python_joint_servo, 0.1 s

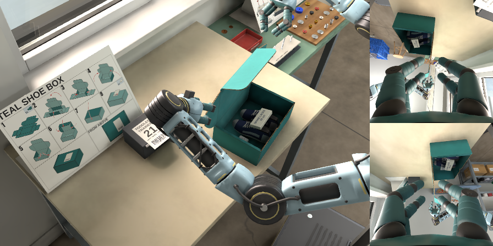R joints 52 35 -21 71 87 -104 -154, 556 -224 1047, 0 69 -72, -100 5 6, 26, tips 19 -21 131, 19 21 131, -19 21 131, -19 -21 131. L joints 53 36 -23 71 92 -102 -153, 554 214 1050, -2 -72 -69, 99 6 -9, 25, tips 18 21 131, 19 -21 131, -19 -21 131, -19 21 131. Torso joints 732. Base. Camera 206 807 1866, 34 -51 -79, -82 -57 1
right.servo_j([0.905, 0.612, -0.358, 1.243, 1.526, -1.815, -2.694])
right.gripper.move(0.026)
right.move_thumb(0.019, -0.021, 0.131)
right.move_index(0.019, 0.021, 0.131)
right.move_middle(-0.019, 0.021, 0.131)
right.move_ring(-0.019, -0.021, 0.131)
left.servo_j([0.920, 0.627, -0.407, 1.232, 1.600, -1.783, -2.665])
left.gripper.move(0.025)
left.move_thumb(0.018, 0.021, 0.131)
left.move_index(0.019, -0.021, 0.131)
left.move_middle(-0.019, -0.021, 0.131)
left.move_ring(-0.019, 0.021, 0.131)
torso.move(0.732)
base.move(0.000, 0.000, 0.000)

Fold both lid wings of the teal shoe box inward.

right.servo_j([0.903, 0.614, -0.358, 1.249, 1.526, -1.814, -2.758])
right.move_thumb(0.019, -0.020, 0.131)
left.servo_j([0.932, 0.625, -0.425, 1.233, 1.567, -1.775, -2.763])
left.gripper.move(0.026)
left.move_ring(-0.019, 0.022, 0.131)
